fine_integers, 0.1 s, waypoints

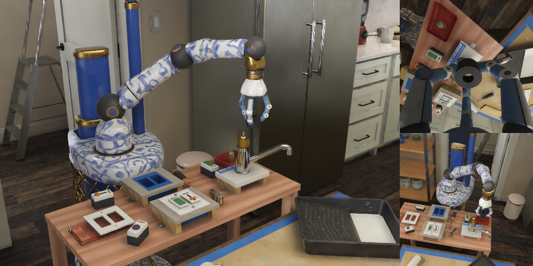R 432 402 232, -1 0 -100, 97 25 -1, 42, tips 0 -26 145, 27 16 146, -25 15 146. Base. Camera 1725 -484 787, -83 43 -36, 46 89 -1
43197,40243,23191,-19219,-24718,57,4220,0,-2640,14525,2727,1636,14598,-2499,1490,14586,0,0,0

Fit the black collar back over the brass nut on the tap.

45128,36581,24939,-22308,-22047,152,2752,0,376,12842,-1224,-649,11943,1318,-812,11855,20,36,1
